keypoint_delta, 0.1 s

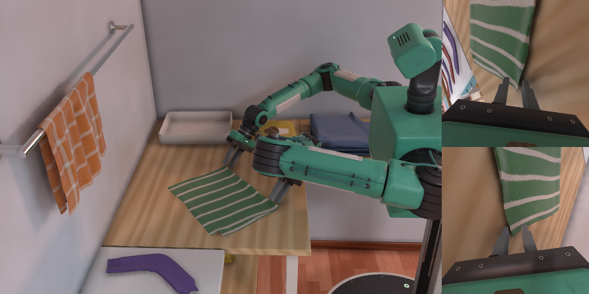R -26 996 1544, -55 75 -36, -63 -66 -42, 24. L 131 996 1310, -55 75 -36, 62 66 42, 25. Base. Camera 1807, -3 51 86, 100 6 0

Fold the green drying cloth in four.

R503486502516511509507511503 L503487501513508509510513507 B500500500
